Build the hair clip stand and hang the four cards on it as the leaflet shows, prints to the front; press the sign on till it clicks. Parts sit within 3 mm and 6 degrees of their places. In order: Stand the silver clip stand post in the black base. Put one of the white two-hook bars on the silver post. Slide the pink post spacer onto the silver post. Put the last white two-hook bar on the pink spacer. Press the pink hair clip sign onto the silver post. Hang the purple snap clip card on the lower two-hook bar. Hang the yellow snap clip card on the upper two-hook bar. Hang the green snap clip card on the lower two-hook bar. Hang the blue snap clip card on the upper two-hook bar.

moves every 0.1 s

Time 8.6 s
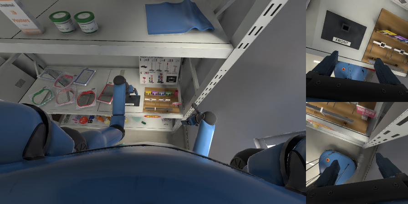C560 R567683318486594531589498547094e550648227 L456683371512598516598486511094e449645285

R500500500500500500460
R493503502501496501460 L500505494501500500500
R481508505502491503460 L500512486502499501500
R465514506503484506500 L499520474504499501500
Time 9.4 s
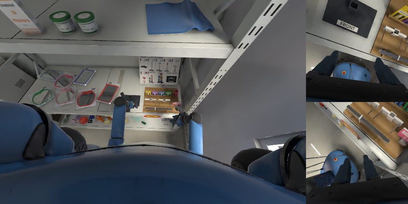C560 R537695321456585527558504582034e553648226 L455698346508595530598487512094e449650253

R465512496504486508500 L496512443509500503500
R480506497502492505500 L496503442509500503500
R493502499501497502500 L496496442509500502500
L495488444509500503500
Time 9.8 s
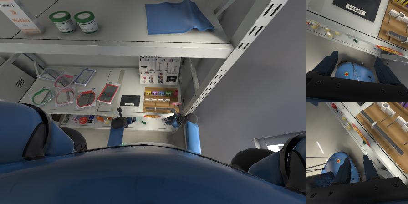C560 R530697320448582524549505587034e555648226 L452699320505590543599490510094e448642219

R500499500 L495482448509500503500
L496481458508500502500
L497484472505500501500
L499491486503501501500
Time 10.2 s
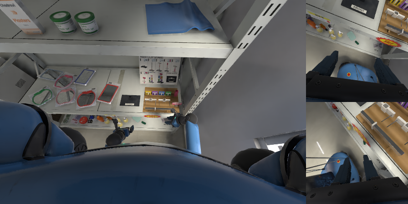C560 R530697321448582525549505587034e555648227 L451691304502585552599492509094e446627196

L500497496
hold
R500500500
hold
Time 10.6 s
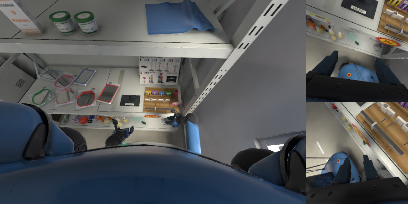C560 R530697320448582524549505587034e555648226 L451691303502585553599492508094e446625194

B501500505
B505499518
B510499535
B515499549
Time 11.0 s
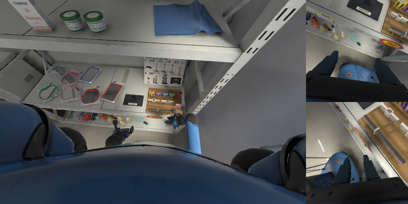C560 R530697321448582525549504587034e554648225 L451690304502585553599492508094e445626195

B518498559
B519498563
B517498561
B515499554
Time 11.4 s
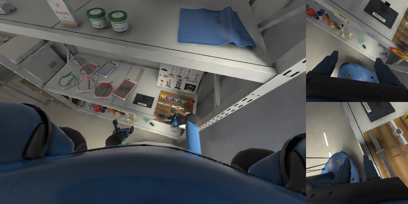C560 R530697320448582524549505587034e554648223 L451691303502585552599492508094e444625193

B512499543
B507499527
hold
hold
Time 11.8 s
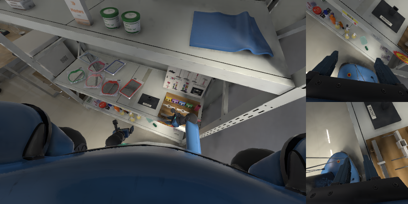C560 R530697320448582524549505587034e555648226 L451691303502585552599492508094e446626193

R507504503501499501500 B500500500
R514510509501497501500
R523517516501495502500
R530520520503494504500
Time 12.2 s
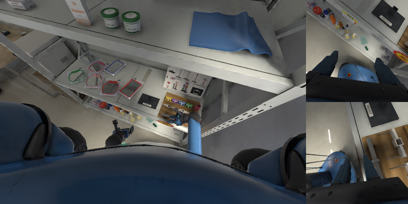C560 R538703326445580523544504590034e554649232 L451691303502585553599492508094e446626194

R535519519504494504500
R536516515505495504500
R529510510505497504500
R518506506503498502500
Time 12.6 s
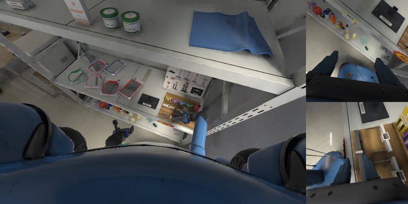C560 R551709331438574525537501593034e556650244 L451691303502585553599492508094e445626194

R508502503
hold
R500500500500500500500
hold
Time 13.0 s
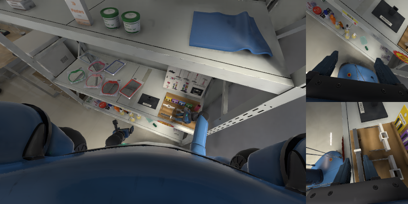C560 R553709332437574525537500593034e557650246 L451691303502585553599492508094e446626194

hold
R498508502
R495517504
R494520504
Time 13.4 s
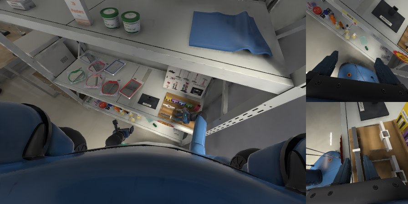C560 R551714333437574525537500593034e557650247 L451691303502585553599492508094e446626194

R495519503500501499500
R497516502
R498512501
R499507500
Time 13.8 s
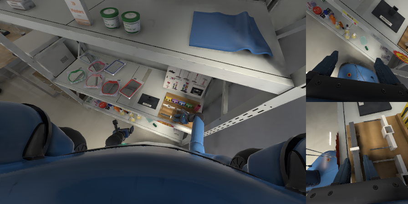C560 R550721333438574525537500593034e558650249 L451691303502585553599492508094e446626194

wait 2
R500499500500500500466
hold
R500500500
hold
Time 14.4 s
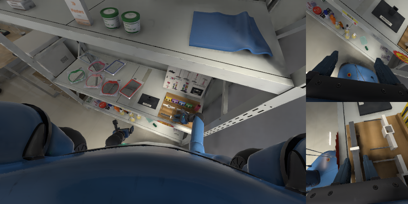C560 R550721333438574525537500593027e558650249 L451691303502585553599492508094e446626194

hold
hold
hold
hold
R500488500
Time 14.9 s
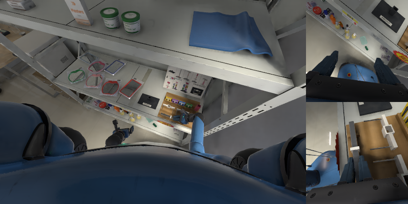C560 R550721334438574525537500593015e558650249 L451691303502585553599492508094e446626194

R499477500501499500500
R494480502506493498500
R489489504512486496500
R486496511519479493500
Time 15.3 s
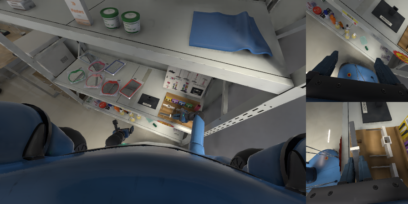C560 R547713335438574525527490596015e557650247 L451691303502585553599492508094e446626194

R484500519524473491500
R483496524526469490500
R483490526527469490500
R482486526527469490500
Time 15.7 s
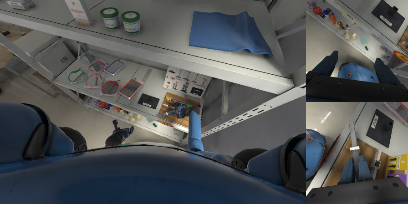C560 R540712344438574526480453586015e558649253 L451691303502585553599492508094e446626194

R481482526527469490500
R479480526527469490500
R477479526527469490500
R476478525528469490500
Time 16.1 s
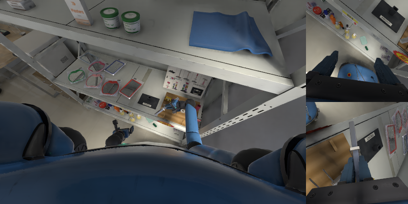C560 R531703356437573526438433541015e558648262 L451691303502585553599492508094e446626194

R475478525528469491500
R473478525528469491500
R471478524528470491500
R470478524528470491500
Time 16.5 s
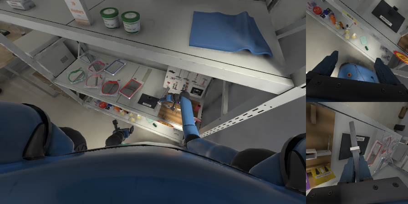C560 R519694367435571527424439478015e556646271 L451691303502585553599492508094e446626194

R468479525529470491500
R466481527529470491500
R466484528528471492500
R467486527527473492500
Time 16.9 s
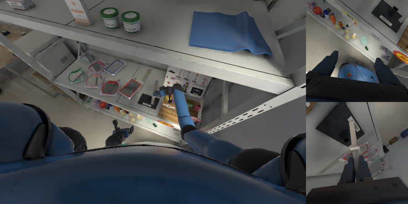C560 R504686379433569527440471425015e552641284 L451691303502585553599492508094e446626194

R470490524525476493500
R479498517518483495500
R488505509510491497500
R495505504505496498500
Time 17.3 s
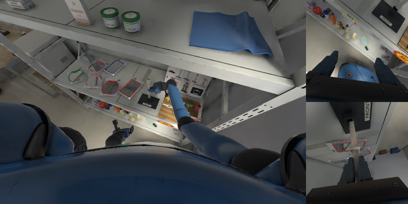C560 R494685387431567528462499407015e548635293 L451691303502585553599492508094e446626194

hold
hold
R500500499
R500501499
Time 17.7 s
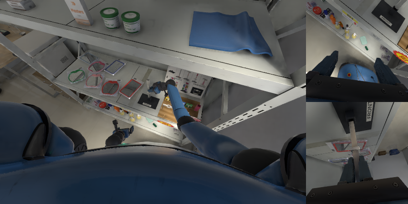C560 R493685388431567528463501407015e547635293 L451691303502585553599492508094e446626194

R501504500
R501508500
R501510500
R500511500
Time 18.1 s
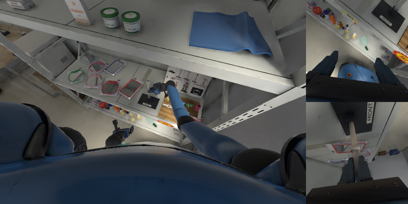C560 R494688388431567528463501407015e547635294 L451691303502585553599492508094e446626194

R500514499
R500516500
R500515500
R501510499
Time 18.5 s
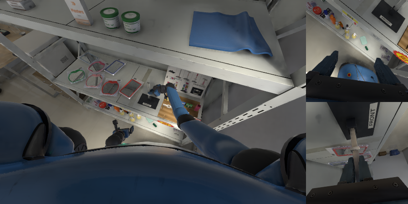C560 R494695388431567528463501407015e547633296 L451691303502585553599492508094e446626194

R500504499
R500501500
hold
hold
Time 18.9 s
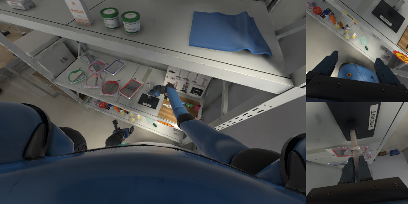C560 R494696388431567528463501407015e547633296 L451691303502585553599492508094e446626194

R500501500499500500517
hold
R500501499
hold
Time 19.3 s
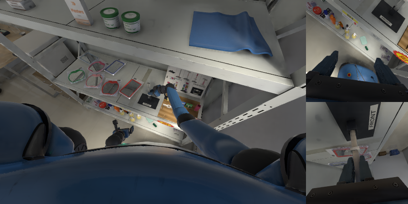C560 R494696388431567528463500407025e547633296 L451691303502585553599492508094e446626194

hold
hold
R501498500
R509493497
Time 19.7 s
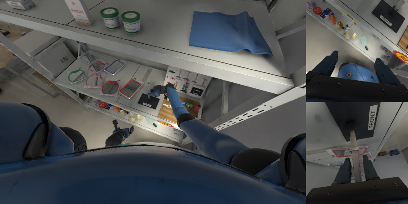C560 R494696388431567527463500407032e547633296 L451691303502585553599492508094e446626194

R516488493499501501515
R517489487494506503500
R513495482487513505500
R500509479479520507500
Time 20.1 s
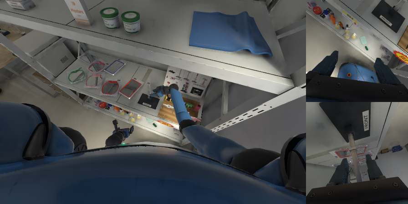C560 R500692382431567528454489412047e550638288 L451691303502585553599492508094e446626194

R488520479473525509500
R487524481471528510500
R494522484471529510500
R505518488471529510500
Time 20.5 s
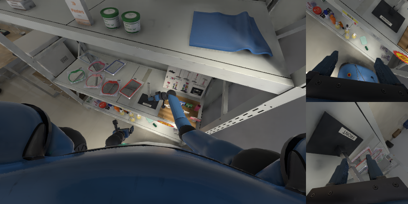C560 R497702374433569527429450451047e550641282 L451691303502585553599492508094e446626194

R515514491471529510500
R522512494472530510500
R525511495472530510500
R527509496471529510500
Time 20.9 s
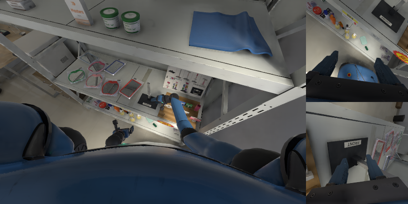C560 R505708371434570527430429511047e552643279 L451691303502585553599492508094e446626194

R529507497471529510500
R531507497472530510500
R532506496472530510500
R533505496472529510500
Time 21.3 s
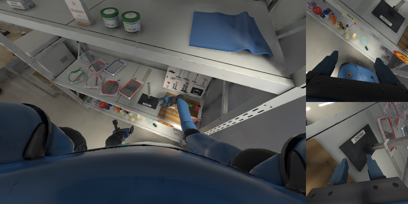C560 R519711369435571527460438567047e556643278 L451691303502585553599492508094e446626194

R534504495472529510500
R535504495472530510500
R534503494473530510500
R532502493475528510500
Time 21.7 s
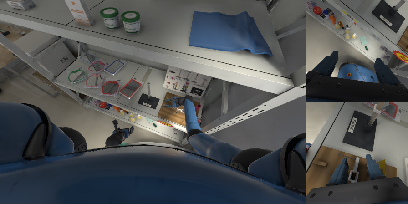C560 R534712367435571526507471595047e561644277 L451691303502585553599492508094e446626194

R528501493478524509500
R521501495483518507500
R513500497489511504500
R506500499495505502500
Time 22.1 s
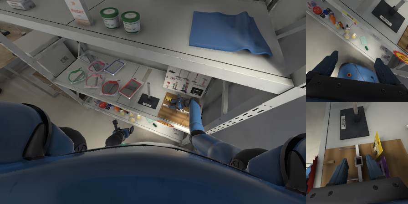C560 R544713364434571526536499593047e564644276 L451691303502585553599492508094e446626194

hold
R500500500
hold
R500501500
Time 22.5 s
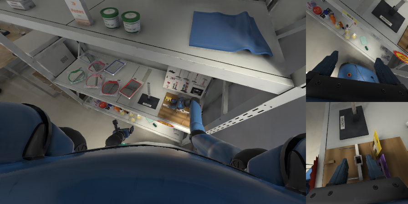C560 R544713364434571526537500593047e564644276 L451691303502585553599492508094e446626194

R497508501
R495515503
R495519503
R495518503
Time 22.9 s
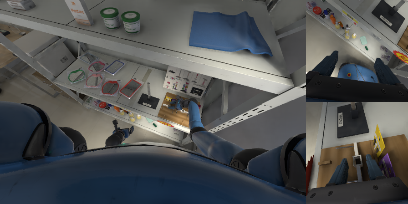C560 R542720365434570526536500593047e564642280 L451691303502585553599492508094e446626194

R496515502
R498512501
hold
R500501500
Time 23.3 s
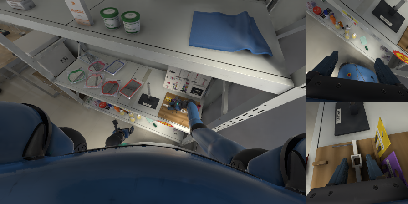C560 R541724366434570526537500593047e565640284 L451691303502585553599492508094e446626194

hold
R500500500500501500460
R500500500500501500460
R500500500500500500460
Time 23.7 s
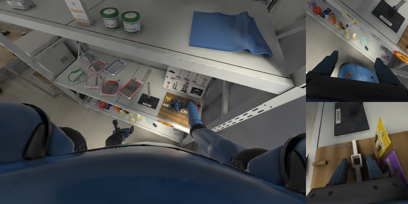C560 R541724366434571527537500593043e565640284 L451691303502585553599492508094e446626194

hold
R500499500500500500464
hold
hold
R500500500
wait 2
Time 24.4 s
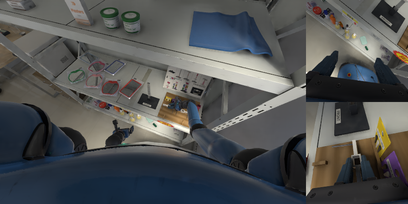C560 R541724366434571526537500593024e565640284 L451691303502585553599492508094e446626194

hold
hold
R500489500
R498477500
R490468496
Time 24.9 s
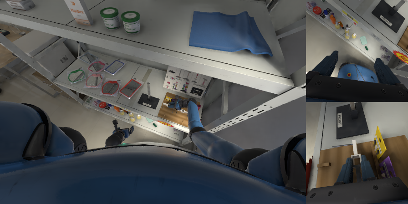C560 R540717365435571527537500593024e564642280 L451691303502585552599492508094e446626194

R482462495500499500500
R474458500500498500500
R468456506499498500500
R466456511499499500500
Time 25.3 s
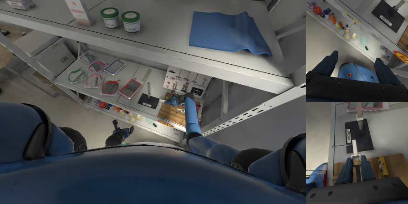C560 R529699367435572525536500593024e559645273 L451691303502585553599492508094e446626194

R467455514
R468454513500499500500
R468454511
R467454509
